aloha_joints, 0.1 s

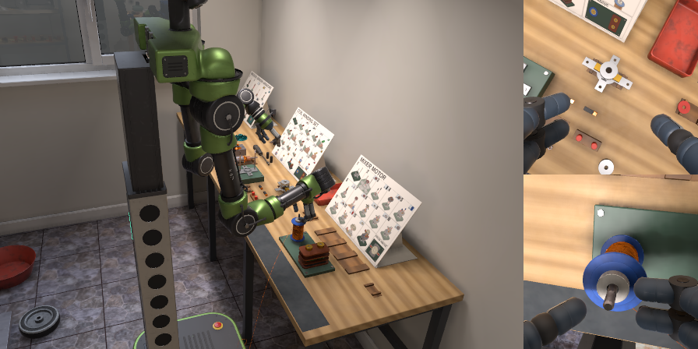R joints -13 4 100 50 -99 103, 453 -17 131, -6 15 -99, 19 -97 -15, 33, tips 0 -26 130, 12 24 131, -12 25 131. L joints 31 0 132 47 -105 99, 475 366 285, 40 12 -91, 41 -91 6, 64, tips 0 41 145, 12 -40 147, -12 -40 146. Torso joints 699. Base. Camera -198 -1322 1074, 31 83 -47, 94 -34 3
[0.546, 0.007, 2.296, 0.827, -1.836, 1.720, 0.50, 0.000, 0.041, 0.145, 0.012, -0.040, 0.147, -0.012, -0.040, 0.146, -0.222, 0.078, 1.742, 0.880, -1.732, 1.795, 0.26, 0.000, -0.026, 0.130, 0.012, 0.024, 0.131, -0.012, 0.025, 0.131, 0.699, 0.000, 0.000, 0.000]

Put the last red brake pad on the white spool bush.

[0.546, 0.007, 2.295, 0.827, -1.836, 1.719, 0.51, 0.000, 0.041, 0.145, 0.012, -0.041, 0.147, -0.012, -0.040, 0.146, -0.271, 0.114, 1.774, 0.848, -1.664, 1.941, 0.28, 0.000, -0.027, 0.130, 0.012, 0.026, 0.131, -0.012, 0.026, 0.131, 0.699, 0.000, 0.000, 0.000]
